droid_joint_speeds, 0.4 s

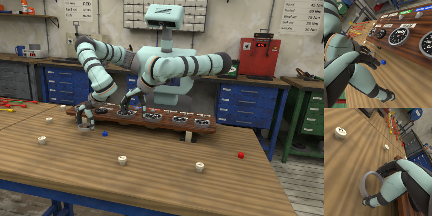R joints 113 44 -111 79 -120 121 -60, 560 -226 40, 0 0 -100, -35 -94 0, 58, tips 12 5 105, 20 75 106, 6 75 105. L joints 107 36 -83 66 -69 78 97, 567 -21 120, 0 1 -100, 25 97 1, 66, tips 13 0 104, 20 -78 106, 5 -79 105. Torso joints 167. Base. Camera 1295 215 390, -94 -17 -30, -20 98 6

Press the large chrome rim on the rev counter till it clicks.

[0.31, 0.35, 0.05, 0.71, 0.03, 0.23, 0.19, 0.47, 0.000, 0.000, 0.000, 0.000, 0.000, 0.000, 0.000, 0.000, 0.000, -0.01, -0.02, -0.01, -0.24, 0.01, 0.08, -0.09, 0.18, 0.000, 0.000, 0.000, 0.000, 0.000, 0.000, 0.000, 0.000, 0.000, 0.002, 0.000, 0.000, 0.000]
